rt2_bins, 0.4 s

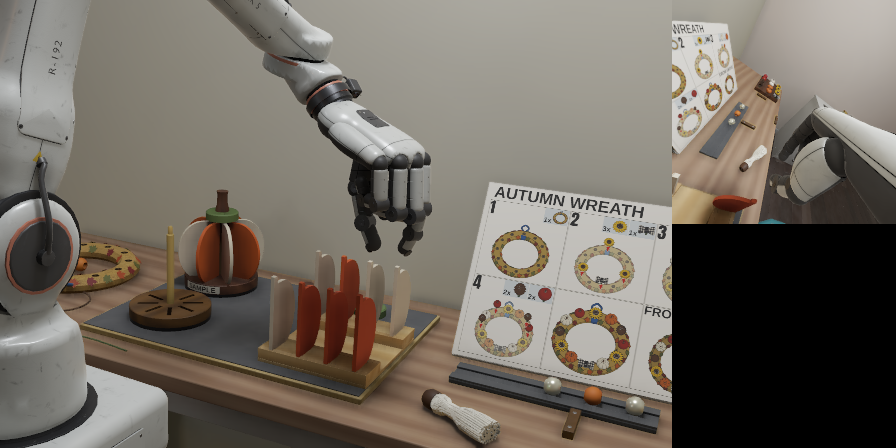R 524 -216 1041, -5 -11 -99, -13 -98 12, 15, tips 21 39 177, 22 88 178, 8 62 105, -14 57 94, -31 55 85. Base. Camera -471 -625 1365, 86 43 -27, 46 -89 5

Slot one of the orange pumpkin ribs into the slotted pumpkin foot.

0 142 137 115 134 136 135 244 128 130 128 128 126 128 127 128 128 129 128 128 129 128 128 128 128 128
